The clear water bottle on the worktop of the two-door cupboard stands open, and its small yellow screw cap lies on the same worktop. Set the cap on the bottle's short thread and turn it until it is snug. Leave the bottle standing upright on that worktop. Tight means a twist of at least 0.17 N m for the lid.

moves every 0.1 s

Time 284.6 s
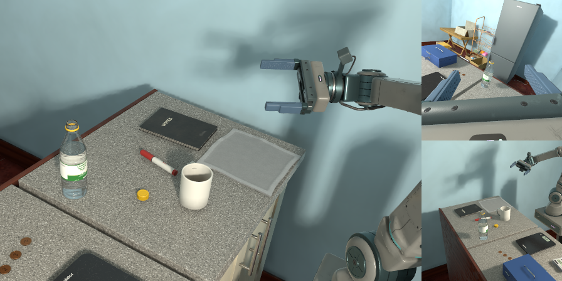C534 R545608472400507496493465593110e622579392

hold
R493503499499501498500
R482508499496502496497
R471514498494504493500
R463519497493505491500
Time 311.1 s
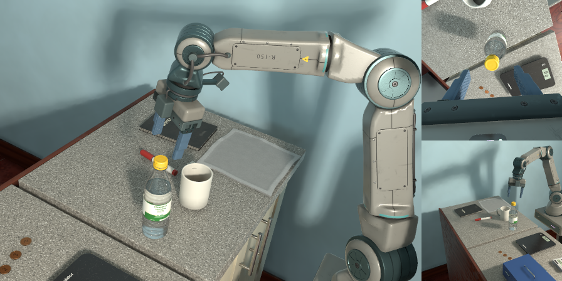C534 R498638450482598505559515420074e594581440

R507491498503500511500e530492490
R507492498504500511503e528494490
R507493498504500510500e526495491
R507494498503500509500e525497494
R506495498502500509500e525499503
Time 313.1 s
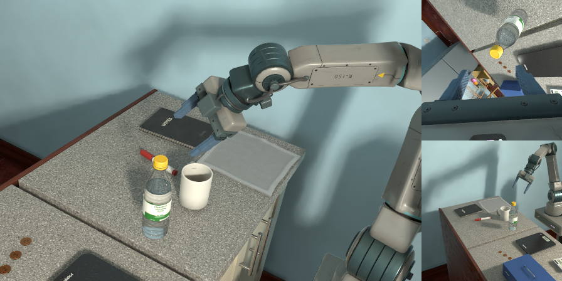C534 R506629447442580517544548424080e628581444

done
